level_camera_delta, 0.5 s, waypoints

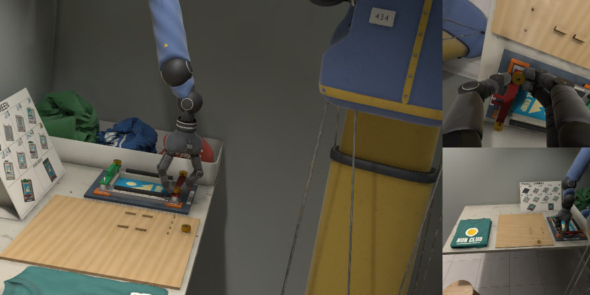R -24 728 2008, 0 100 0, -98 0 -19, 22, tips 0 -22 177, 15 22 177, -15 23 178. Camera 803, 4 28 96, 99 -15 0

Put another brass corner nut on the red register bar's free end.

R498500504500390500501t500498500i500500500m500499500
